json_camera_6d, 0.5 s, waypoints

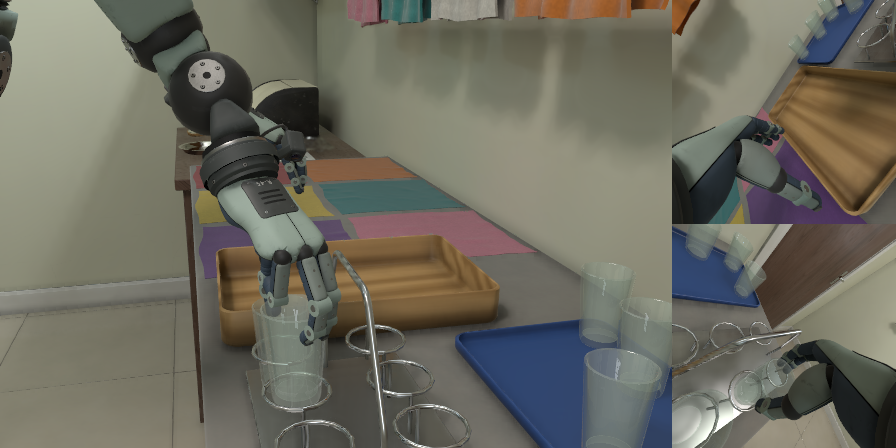R -35 77 528, 1 96 29, 63 22 -75, 48, tips 14 7 105, 20 68 105, 5 67 105, -8 37 47. L -100 -51 863, 0 96 29, -100 2 -6, 81, tips 13 10 103, 18 -89 104, 3 -89 105, -11 -90 102. Base. Camera 342, 0 -96 -29
{"right": {"position": [-0.035, 0.077, 0.528], "rotation": [0.781, -0.185, 0.597, 0.625, 0.222, -0.748], "gripper": 0.048, "thumb": [0.014, 0.007, 0.105], "index": [0.020, 0.068, 0.105], "middle": [0.005, 0.067, 0.105], "ring": [-0.008, 0.037, 0.047]}, "left": {"position": [-0.100, -0.051, 0.863], "rotation": [0.064, 0.293, -0.954, -0.998, 0.018, -0.061], "gripper": 0.081, "thumb": [0.013, 0.010, 0.103], "index": [0.018, -0.089, 0.104], "middle": [0.003, -0.089, 0.105], "ring": [-0.011, -0.090, 0.102]}, "base": [0.000, 0.000, 0.000]}

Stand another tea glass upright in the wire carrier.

{"right": {"position": [-0.035, 0.090, 0.531], "rotation": [0.781, -0.186, 0.596, 0.625, 0.222, -0.749], "gripper": 0.033, "thumb": [0.014, 0.023, 0.103], "index": [0.019, 0.060, 0.104], "middle": [0.005, 0.060, 0.104], "ring": [-0.008, 0.036, 0.047]}, "left": {"position": [-0.100, -0.051, 0.863], "rotation": [0.064, 0.292, -0.954, -0.998, 0.018, -0.061], "gripper": 0.081, "thumb": [0.013, 0.010, 0.103], "index": [0.018, -0.089, 0.104], "middle": [0.003, -0.089, 0.105], "ring": [-0.011, -0.090, 0.102]}, "base": [0.000, 0.000, 0.000]}
